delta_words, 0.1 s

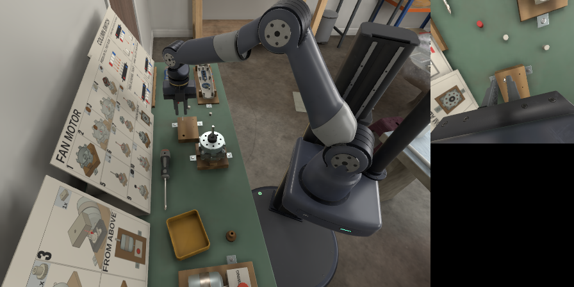R -98 592 686, 0 100 -1, 99 0 14, 20. Base. Camera 652, 4 75 67, 100 -5 0

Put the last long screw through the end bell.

R right 3 down 9 near 2 B500500500
